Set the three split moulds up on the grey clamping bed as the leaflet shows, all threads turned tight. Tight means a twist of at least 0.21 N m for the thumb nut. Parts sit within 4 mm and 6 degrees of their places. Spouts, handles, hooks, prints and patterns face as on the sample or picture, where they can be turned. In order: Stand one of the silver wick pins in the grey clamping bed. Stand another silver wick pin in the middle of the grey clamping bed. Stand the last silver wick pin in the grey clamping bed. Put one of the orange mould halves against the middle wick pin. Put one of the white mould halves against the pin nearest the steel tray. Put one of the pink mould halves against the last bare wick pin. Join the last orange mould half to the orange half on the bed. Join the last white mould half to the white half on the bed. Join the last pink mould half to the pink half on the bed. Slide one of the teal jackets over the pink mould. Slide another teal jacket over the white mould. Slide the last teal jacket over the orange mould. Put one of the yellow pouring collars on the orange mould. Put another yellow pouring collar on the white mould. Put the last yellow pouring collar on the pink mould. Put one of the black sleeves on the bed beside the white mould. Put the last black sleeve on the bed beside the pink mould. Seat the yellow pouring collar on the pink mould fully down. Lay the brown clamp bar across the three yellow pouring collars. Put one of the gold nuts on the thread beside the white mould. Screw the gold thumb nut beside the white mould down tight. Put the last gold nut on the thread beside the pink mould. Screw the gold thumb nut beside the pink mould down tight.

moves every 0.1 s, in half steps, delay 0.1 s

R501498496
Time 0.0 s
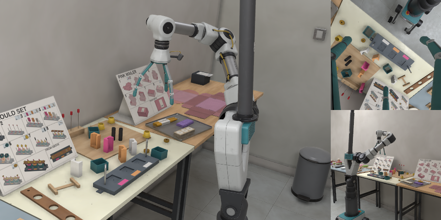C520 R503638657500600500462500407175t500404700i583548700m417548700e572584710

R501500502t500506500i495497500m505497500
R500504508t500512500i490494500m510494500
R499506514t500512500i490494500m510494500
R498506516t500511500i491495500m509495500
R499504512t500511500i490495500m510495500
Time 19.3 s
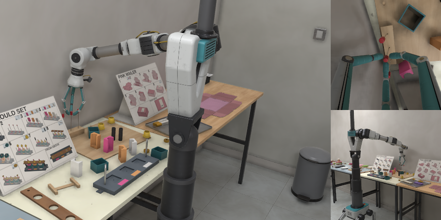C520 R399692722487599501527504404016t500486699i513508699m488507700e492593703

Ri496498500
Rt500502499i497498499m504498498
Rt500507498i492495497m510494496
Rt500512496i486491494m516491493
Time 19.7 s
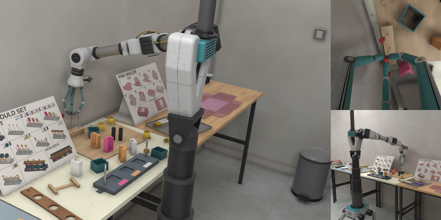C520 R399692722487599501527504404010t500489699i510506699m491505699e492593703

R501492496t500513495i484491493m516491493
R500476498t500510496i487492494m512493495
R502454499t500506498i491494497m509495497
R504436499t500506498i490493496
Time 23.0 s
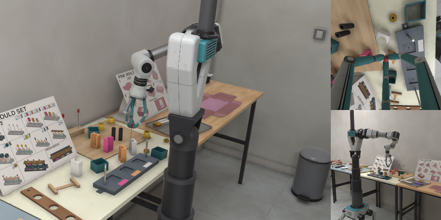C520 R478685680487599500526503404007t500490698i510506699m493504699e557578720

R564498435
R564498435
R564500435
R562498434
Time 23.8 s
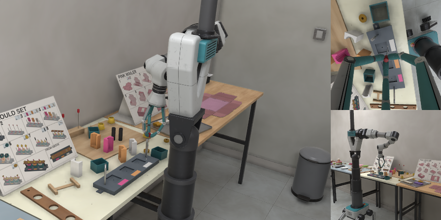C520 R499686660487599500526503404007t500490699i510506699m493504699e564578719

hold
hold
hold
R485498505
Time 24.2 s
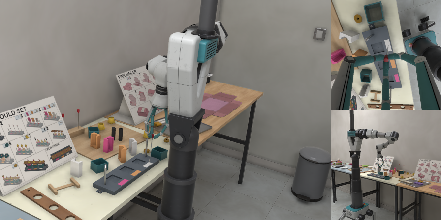C520 R501686658487599500526503404007t500490699i510506699m493504699e564578719

R466498513
R448500521
R441500523t501508498m509495497
R450506519
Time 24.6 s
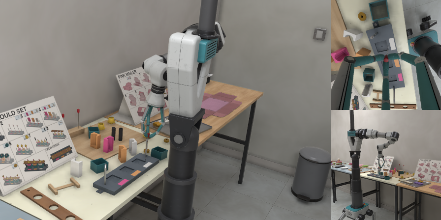C520 R495686660488599500526503404007t500490699i510506699m493504699e561579719

R467514511e481500504
R485520503t501507498i488493495m508496497
R494522499t501506498i491494496m507497497
R500520498t501505498i492495497m506497498
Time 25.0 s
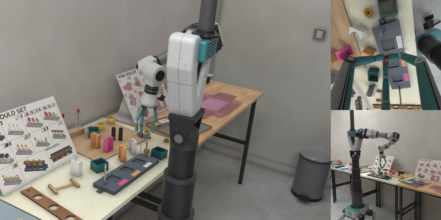C520 R489688663488599500526503404007t500490699i510506699m493504699e556580720

R502518499t501505498i493495497
R503516497i492494496m505498498
R503516495i491494496
R511512488t501506498i490493496m508496497
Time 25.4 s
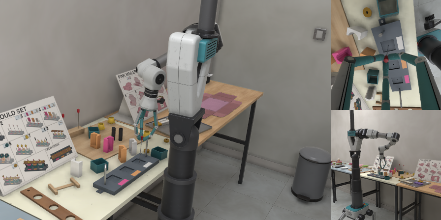C520 R490692663487599500526503404007t500490699i510506698m492504699e555581720

R517508481t501509497i487492495m512495495
R524502477t501509497i487491495m512494495
R524502475t501510496i486491494m512494495
R519500482t501509497
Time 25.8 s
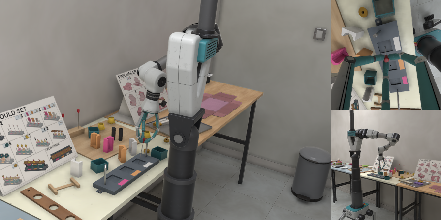C520 R492693660487599500526503404007t500491699i510506699m493504699e555583720

Rt501509497
hold
Rt501509497i485490493
hold
Rt501507498i489492495m509496496
Rt500502500i496497499m503499499
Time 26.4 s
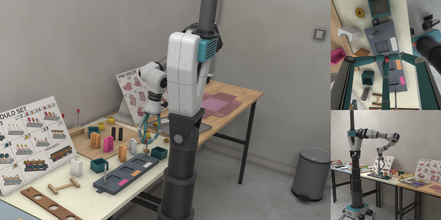C520 R494694659487599500526503404006t500491698i510506699m493504699e555583720

R501496496t500499500i501500500m499500500
Rt500499500i501501500m499501500
R500494498t500498500i501501500m498501500
R500482498t500498500i501501500m498501500
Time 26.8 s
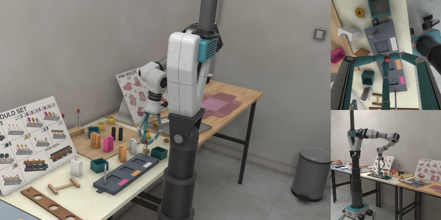C520 R494694659487599500526503404010t500489699i512507699m492505699e555583720

R496466501t500494500i505502500m494503500
R480454514t500493500m493504500
R460454530i503501500
R434462553t500497501
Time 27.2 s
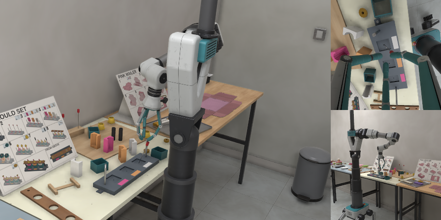C520 R492688661487599500526503404023t500483699i516509699m485508699e556581720

R414472568
R401482580m499501500
R396488585e468494505
R396494585e460496505
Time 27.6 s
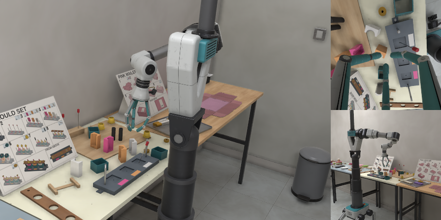C520 R478684673488599500526503404026t500481700i517509699m483510699e555579720

R396496585e454500504
R396498585e450504503
R398498585501500502500
R396498585
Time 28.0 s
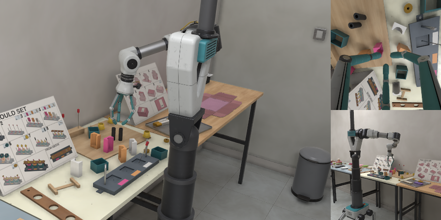C520 R459684688488599499526502404026t500481700i517509699m483510699e546580721

R398498585
R396496585
R396496585
R396498585e423512486
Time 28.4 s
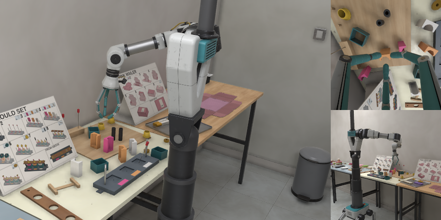C520 R441684703488599499527503404026t500481700i517509699m483510699e534582720

R396498585e416510483
R398498585
R399496583
R403496580
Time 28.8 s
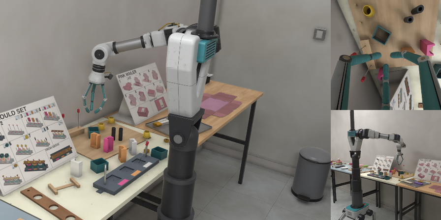C520 R423684718488599499527502404026t500481700i517509699m483510699e519584717

R409496573
R429498557501502502500
R450496540
R475496521
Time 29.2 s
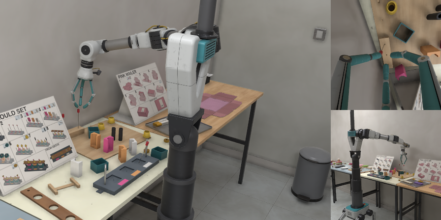C520 R408684730487599499526502404026t500481700i517509699m483510699e502587710

R492496508
hold
hold
hold
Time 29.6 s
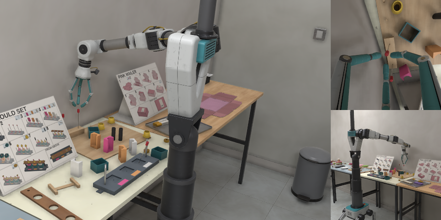C520 R405684732487599499526503403026t500481700i517509699m483510699e499588708

R501514496502500500500
R501532496503498503500
R501542496
R503536497
